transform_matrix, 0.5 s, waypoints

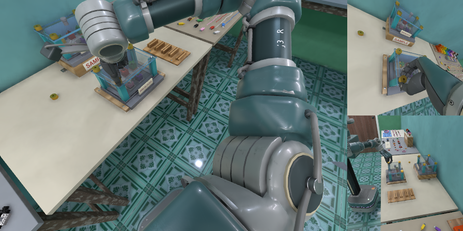R 497 -144 122, 0 1 -100, 96 -29 0, 17, tips 14 29 124, 23 60 126, 6 60 125, -10 43 56, -22 42 51. Base. Head -41 57. Camera 105 -49 454, 41 -36 -84, -65 -76 0
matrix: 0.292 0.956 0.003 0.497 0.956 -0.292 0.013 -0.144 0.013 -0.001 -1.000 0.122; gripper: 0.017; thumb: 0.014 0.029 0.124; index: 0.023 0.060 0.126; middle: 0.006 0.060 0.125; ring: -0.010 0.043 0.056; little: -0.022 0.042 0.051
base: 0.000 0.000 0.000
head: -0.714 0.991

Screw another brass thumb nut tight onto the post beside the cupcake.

matrix: 0.985 0.172 0.003 0.496 0.172 -0.985 0.006 -0.146 0.004 -0.005 -1.000 0.122; gripper: 0.001; thumb: 0.017 0.045 0.119; index: 0.023 0.050 0.123; middle: 0.006 0.053 0.122
base: 0.000 0.000 0.001
